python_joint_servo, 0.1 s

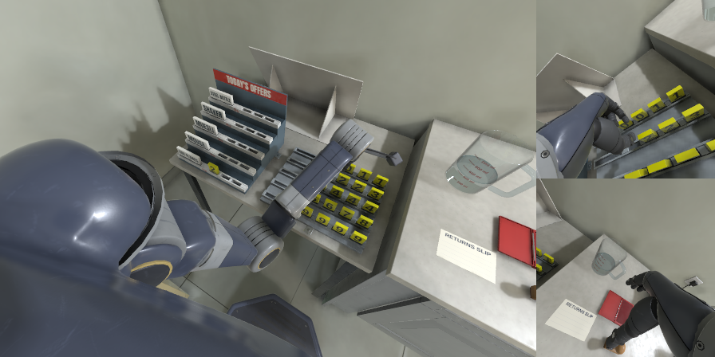R joints 60 69 -48 99 56 -97 17, 516 -339 1119, 0 0 -100, 100 0 0, 96, tips 15 -12 123, 21 106 124, 4 106 125, -13 107 122, -28 104 102. L joints -24 34 7 80 -18 -77 20, 596 64 912, 3 1 -100, -100 -8 -3, 10, tips 15 -29 124, 15 -65 125, 6 -44 74, -10 -40 66, -21 -39 59. Torso joints 620. Base. Head 32 56. Camera 94 36 1470, 48 30 -83, 53 -85 0
right.servo_j([1.040, 1.206, -0.838, 1.720, 0.976, -1.694, 0.296])
right.gripper.move(0.096)
right.move_thumb(0.015, -0.012, 0.123)
right.move_index(0.021, 0.106, 0.124)
right.move_middle(0.004, 0.106, 0.125)
right.move_ring(-0.013, 0.107, 0.122)
right.move_little(-0.028, 0.104, 0.102)
left.servo_j([-0.420, 0.592, 0.117, 1.389, -0.309, -1.345, 0.351])
left.gripper.move(0.010)
left.move_thumb(0.015, -0.029, 0.124)
left.move_index(0.015, -0.065, 0.125)
left.move_middle(0.006, -0.044, 0.074)
left.move_ring(-0.010, -0.040, 0.066)
left.move_little(-0.021, -0.039, 0.059)
torso.move(0.620)
base.move(0.000, 0.000, 0.000)
head.move(0.561, 0.970)

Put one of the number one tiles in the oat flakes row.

left.servo_j([-0.462, 0.714, 0.092, 1.168, -0.355, -1.263, 0.452])
left.gripper.move(0.011)
left.move_thumb(0.014, -0.029, 0.124)
left.move_little(-0.021, -0.040, 0.059)
base.move(0.000, 0.000, -0.001)
head.move(0.559, 0.970)
